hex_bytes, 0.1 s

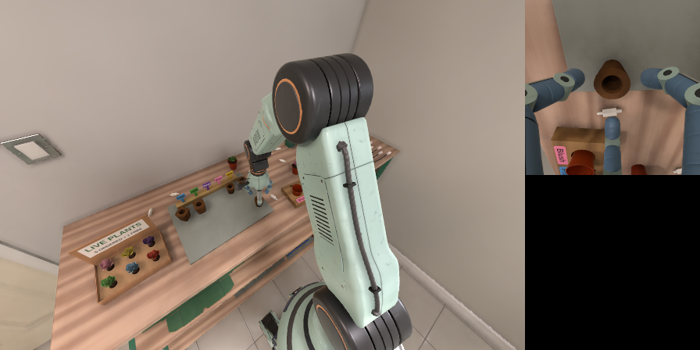R -15 609 460, 1 100 0, -8 0 100, 62, tips 0 -39 147, 34 20 147, -34 20 146. Base. Head -33 46. Camera 1535, 0 72 69, 100 0 0

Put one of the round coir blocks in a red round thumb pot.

80080085B8008008009D980081A7FA7E17F07FA81F7ED7FA800800800800800
